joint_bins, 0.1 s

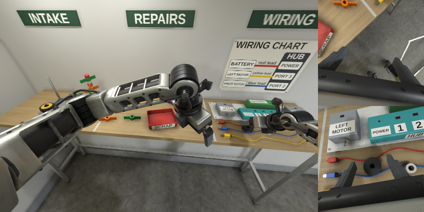R joints 67 39 -78 60 -109 36 7, 679 -275 896, 64 19 -74, 28 -96 0, 72. L joints 70 21 -66 109 -116 93 35, 436 -3 1020, 26 -25 -93, -69 -73 0, 110. Torso joints 453. Base. Camera 123 26 1340, 76 24 -61, 30 -95 0

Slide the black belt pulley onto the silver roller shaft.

127 127 128 127 128 127 127 167 128 128 128 128 128 128 128 255 128 128 128 128
